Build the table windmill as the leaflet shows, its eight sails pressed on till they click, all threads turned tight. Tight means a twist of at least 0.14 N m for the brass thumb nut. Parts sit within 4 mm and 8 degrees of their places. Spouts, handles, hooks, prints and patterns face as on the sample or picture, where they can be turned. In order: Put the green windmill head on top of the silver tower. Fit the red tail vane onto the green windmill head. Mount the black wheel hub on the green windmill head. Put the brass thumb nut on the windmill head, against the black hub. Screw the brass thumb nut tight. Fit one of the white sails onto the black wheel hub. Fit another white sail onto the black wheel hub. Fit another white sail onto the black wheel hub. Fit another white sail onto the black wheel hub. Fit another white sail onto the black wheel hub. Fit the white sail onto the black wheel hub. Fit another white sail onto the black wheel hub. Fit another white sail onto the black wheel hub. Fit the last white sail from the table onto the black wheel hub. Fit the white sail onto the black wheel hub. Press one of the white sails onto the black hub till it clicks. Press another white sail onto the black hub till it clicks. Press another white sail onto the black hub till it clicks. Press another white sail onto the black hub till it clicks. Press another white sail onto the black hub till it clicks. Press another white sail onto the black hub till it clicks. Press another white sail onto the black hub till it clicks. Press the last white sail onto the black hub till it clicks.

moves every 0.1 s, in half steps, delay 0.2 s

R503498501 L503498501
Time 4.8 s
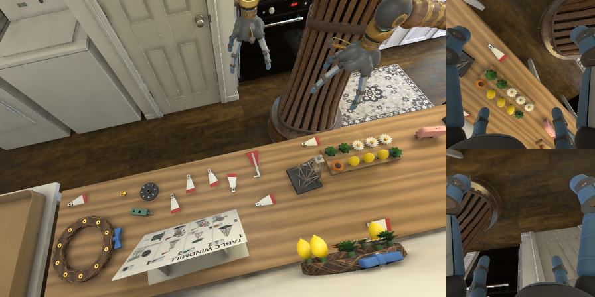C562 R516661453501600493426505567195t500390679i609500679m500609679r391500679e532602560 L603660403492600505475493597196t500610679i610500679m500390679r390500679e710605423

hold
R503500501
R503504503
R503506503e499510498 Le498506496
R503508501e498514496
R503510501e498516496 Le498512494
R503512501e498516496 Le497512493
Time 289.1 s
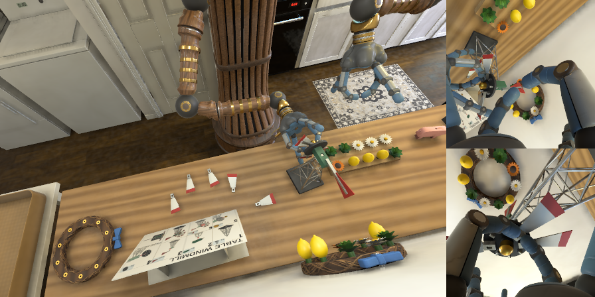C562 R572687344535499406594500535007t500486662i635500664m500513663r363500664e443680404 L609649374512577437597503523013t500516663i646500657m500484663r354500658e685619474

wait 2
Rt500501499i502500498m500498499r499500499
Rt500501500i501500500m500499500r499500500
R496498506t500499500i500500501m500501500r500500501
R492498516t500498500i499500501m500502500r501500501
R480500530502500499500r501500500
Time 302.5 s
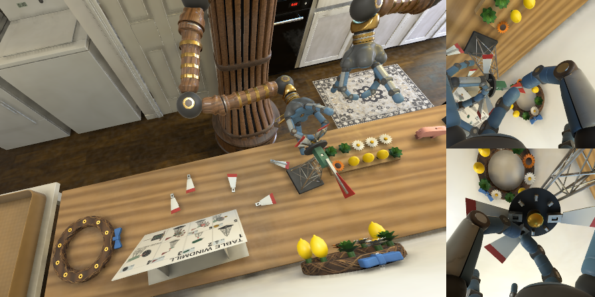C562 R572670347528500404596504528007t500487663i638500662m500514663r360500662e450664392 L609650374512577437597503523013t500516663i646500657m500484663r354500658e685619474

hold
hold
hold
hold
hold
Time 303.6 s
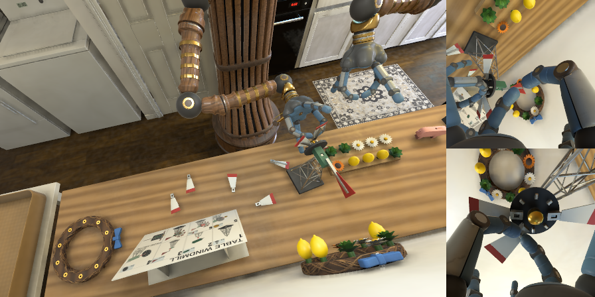C562 R571670349528500404596504528007t500487663i638500662m500514663r360500662e450664391 L609650374512577437597503523013t500516663i646500657m500484663r354500658e685619474

R497496499502498499500
R498496496504496498500
R501496491504494498500
R501496487
R500496485500498500500
R502498488
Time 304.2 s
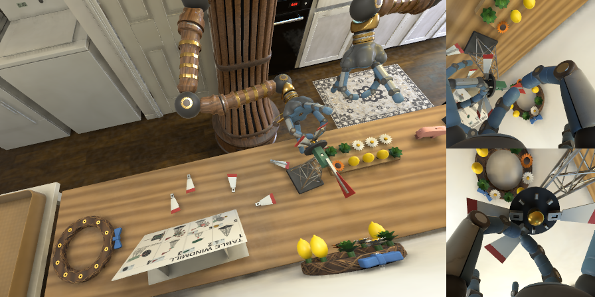C562 R571669348531502405595503531007t500487663i638500662m500514663r360500662e448663391 L609650374512577437597503523013t500516663i646500657m500484663r354500658e685619474

R500498494
hold
hold
hold
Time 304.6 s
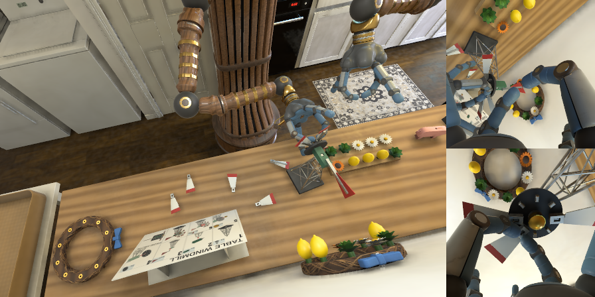C562 R572669345532502405595503532007t500487663i638500662m500514663r360500662e448662391 L609650374512577437597503523013t500516663i646500657m500484663r354500658e685619474

Rt500502499i501500499m500497498r499500499
Rt500500499i499500500m500499500r500499500
Rt500499500i500500501m500501500r500500501
Rt500498500i500500501m500502500r500500501
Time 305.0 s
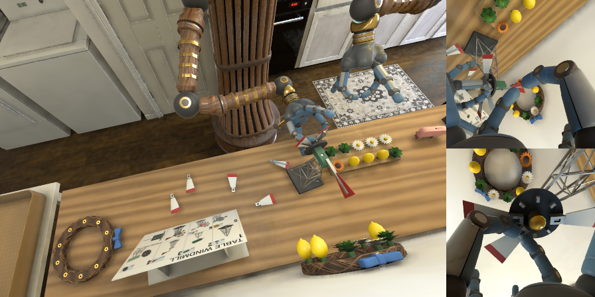C562 R572669345532502405595503532007t500487664i639500662m500514663r360500662e448662391 L609650374512577437597503523013t500516663i646500657m500484663r354500658e685619474

Rt500497500m500503500r501500500
Ri502500498r499500498
Ri504500498
Rr500500499
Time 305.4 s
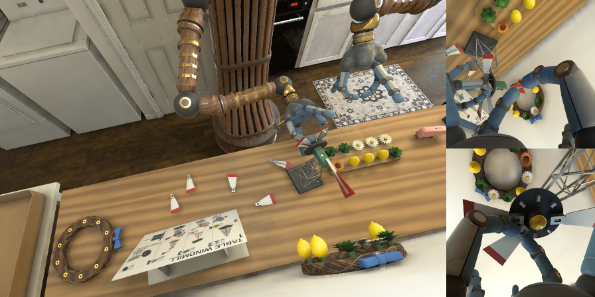C562 R572669345532502405595503532010t500485663i639500662m500515663r359500662e448662391 L609650374512577437597503523013t500516663i646500657m500484663r354500658e685619474

R495498509r500500499
R490498519i499500500r500500499
R475496529502500499500i501500499m500500499r495500496
R452492537507500501500i502500498r492500494e459496506
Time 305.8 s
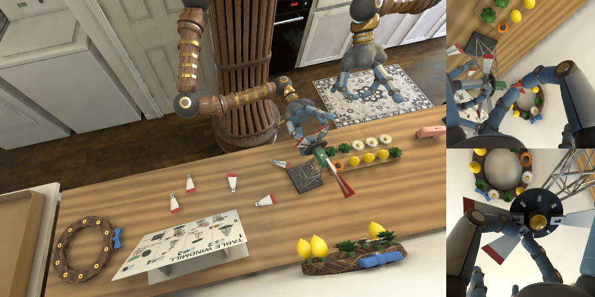C562 R572669346532502405595503532013t500484663i643500660m500516664r366500667e448662391 L609650374512577437597503523013t500516663i646500657m500484663r354500658e685619474

R431490526515500505500i503500497e438486506
R417490497525500509500e421472506
R416492474534500510500i502500499r495500496
R424494466537502511500r495500496
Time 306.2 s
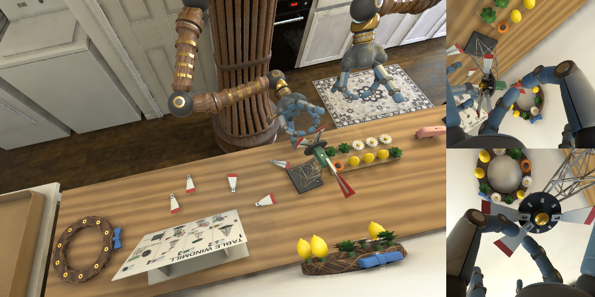C562 R563668352532508406595503532012t500484663i644500659m500516663r362500665e439661392 L609649374512577437597503523013t500516663i646500657m500484663r354500658e685619474

R430504466537502511500r495500495
R434514464538500513500r496500496e438462508
R437524467538500513500r496500496e445462507
R439534471537500511500r497500497e454468510
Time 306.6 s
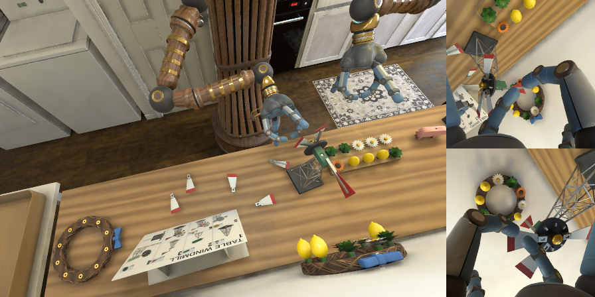C562 R546669345530535411595502532013t500484663i646500657m500516663r358500661e423655394 L609650374512577437597503523013t500516663i646500657m500484663r354500658e685619474

R445544475537500511500
R449552475537500511500
R452554476538502513500r497500497
R453552476538502513500r497500497
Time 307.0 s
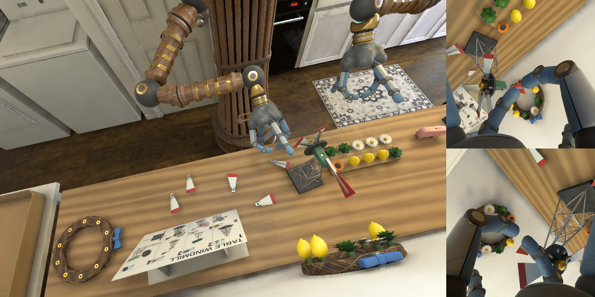C562 R533678339526561425594501533013t500484663i646500658m500516663r359500662e412648396 L609650374512577437597503523013t500516663i646500657m500484663r354500658e685619474

R451552475538500513500r497500497
R446550474537500511500r497500497
R444546473537500511500
R442544474537502511500
